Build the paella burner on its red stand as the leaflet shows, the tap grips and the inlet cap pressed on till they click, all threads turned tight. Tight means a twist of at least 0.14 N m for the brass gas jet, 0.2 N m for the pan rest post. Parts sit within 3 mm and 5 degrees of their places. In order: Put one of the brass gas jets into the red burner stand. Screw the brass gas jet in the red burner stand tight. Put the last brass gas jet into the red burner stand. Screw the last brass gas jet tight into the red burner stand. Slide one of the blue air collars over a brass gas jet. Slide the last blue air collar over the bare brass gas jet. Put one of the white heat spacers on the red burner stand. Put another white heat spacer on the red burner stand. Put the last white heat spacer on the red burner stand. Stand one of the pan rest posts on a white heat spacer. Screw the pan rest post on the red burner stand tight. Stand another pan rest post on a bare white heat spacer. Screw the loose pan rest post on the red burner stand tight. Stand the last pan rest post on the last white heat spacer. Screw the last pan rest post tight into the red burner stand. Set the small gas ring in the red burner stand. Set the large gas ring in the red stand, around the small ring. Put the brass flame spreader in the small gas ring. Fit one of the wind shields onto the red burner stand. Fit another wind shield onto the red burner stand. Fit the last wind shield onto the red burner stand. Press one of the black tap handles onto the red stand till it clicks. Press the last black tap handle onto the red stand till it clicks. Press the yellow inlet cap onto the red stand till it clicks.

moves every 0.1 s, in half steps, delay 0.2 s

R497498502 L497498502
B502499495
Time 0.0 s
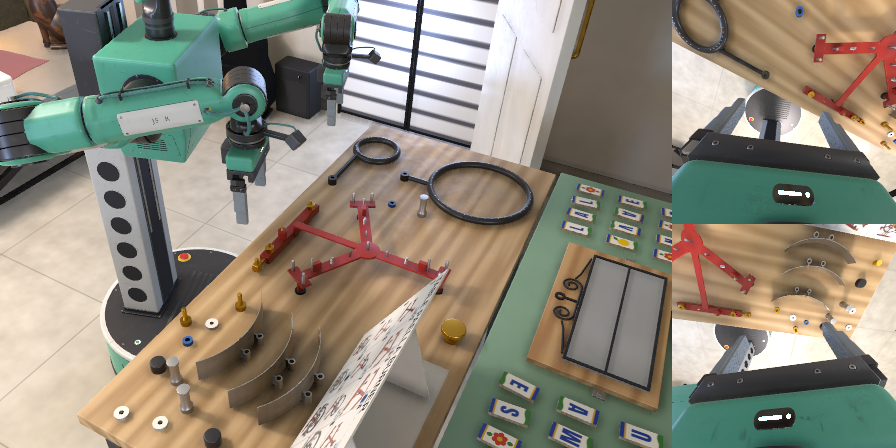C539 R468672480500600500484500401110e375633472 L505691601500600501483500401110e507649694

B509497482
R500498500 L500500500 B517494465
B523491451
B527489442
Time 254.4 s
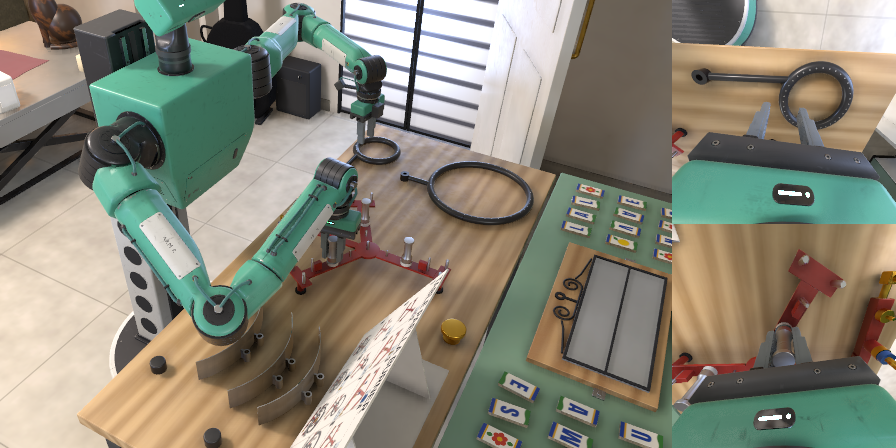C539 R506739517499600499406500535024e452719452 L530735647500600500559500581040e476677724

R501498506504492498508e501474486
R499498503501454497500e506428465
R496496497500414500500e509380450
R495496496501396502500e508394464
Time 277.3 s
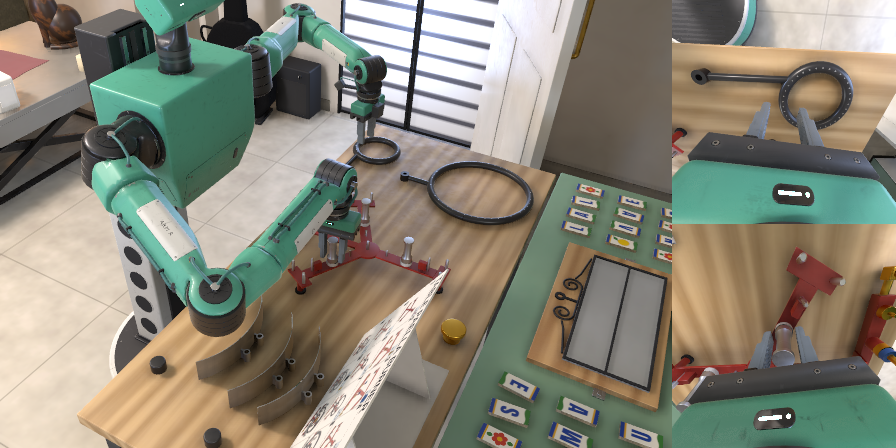C539 R506739518500600500407500536032e453702445 L530736647500600500559500581040e476677724

R497498499500458500500
R497498499500418500500
R498498496498398501500
R497498499499394503500
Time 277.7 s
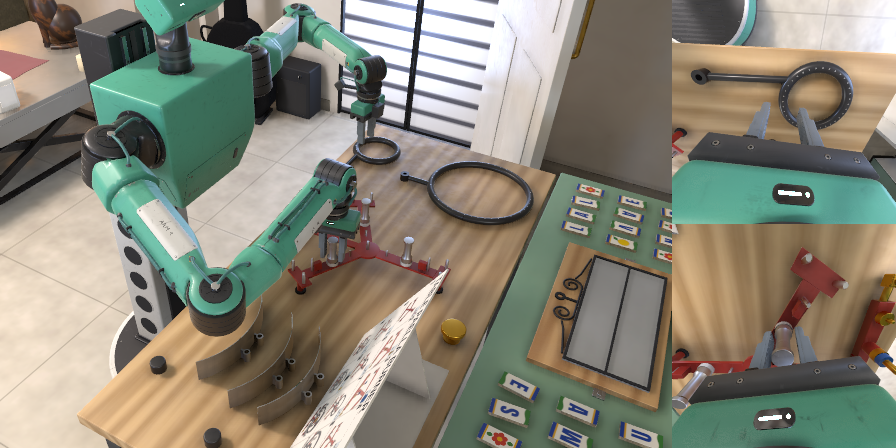C539 R506739518500600500403500523032e453701445 L530736647500600500559500581040e476677724

R497500499501394502500e503478496
R497498499501394502500
R497498499499394503500
R497498499499394503500
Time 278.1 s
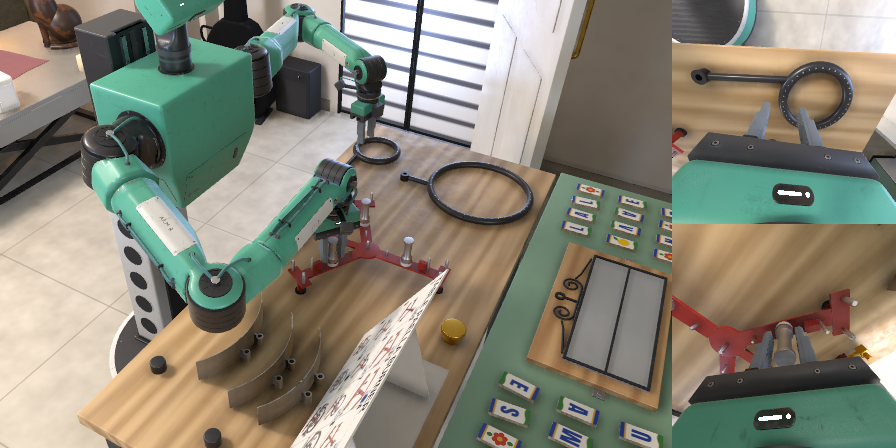C539 R506739518500600500416500446032e453697443 L530736647500600500559500581040e476677724

R497498499501394502500
R497500499501394502500
R497500499500392500500e501484497
R499498498500394500500
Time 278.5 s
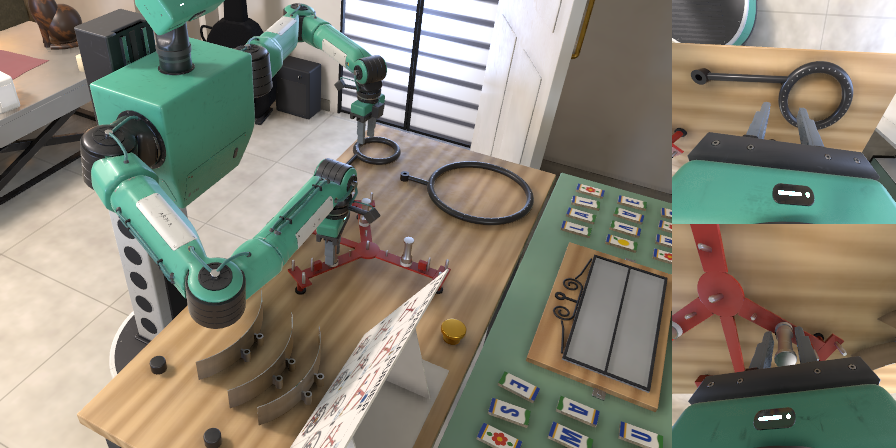C539 R506739518500600500481500402032e454694443 L530736647500600500559500581040e476677724

R499498498499394503500
R497498499499394503500
R497498499501394502500
R497498499501394502500e500484496
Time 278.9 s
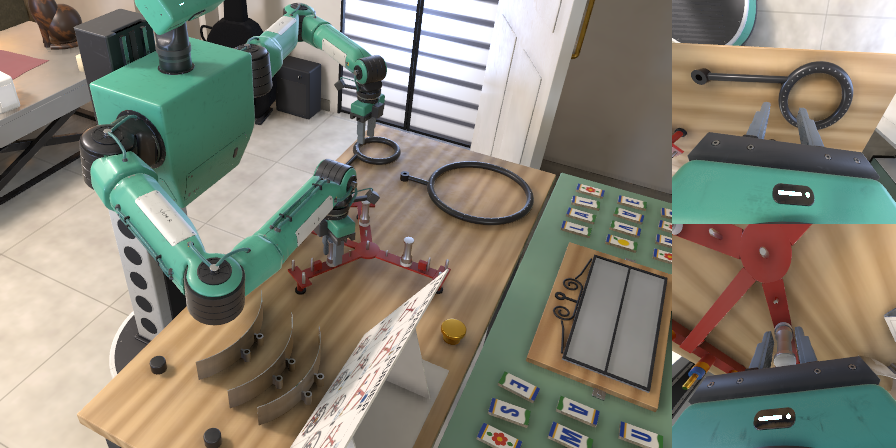C539 R506739518500600500559500419032e454691442 L530736647500600500559500581040e476677724

R497498499500394500500
R497498499500394500500
R496498497498392501500
R496498497499394503500
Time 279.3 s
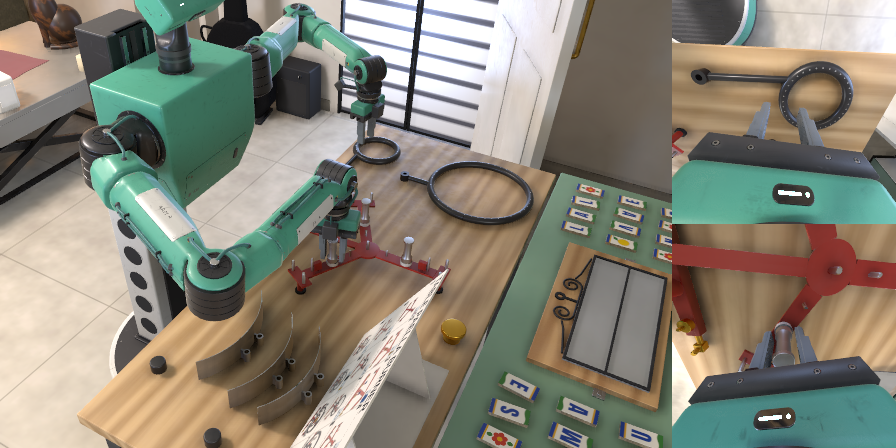C539 R506739518500600500599500488032e454688442 L530736647500600500559500581040e476677724

R497498499501394502500
R500498500501394502500e502486499
R497498499500394500500
R497500499500394500500
